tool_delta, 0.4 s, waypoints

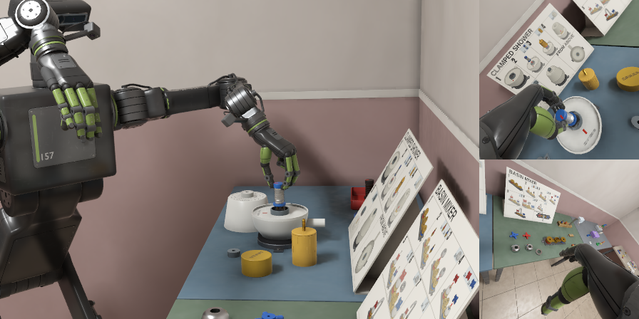R -298 210 1265, 0 100 0, 63 0 -78, 96, tips 15 -12 123, 21 106 124, 4 106 125, -13 107 122, -28 104 102. L 80 436 1681, 0 100 0, -88 0 47, 18, tips 15 -30 124, 24 -64 125, 7 -63 125, -10 -43 56, -22 -42 50. Base. Camera 586, -1 22 98, 100 4 0

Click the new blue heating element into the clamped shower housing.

R500500500500500500500 L497500501500500500485t501488497i499505499m500507497r500500500l500500500 B500500500
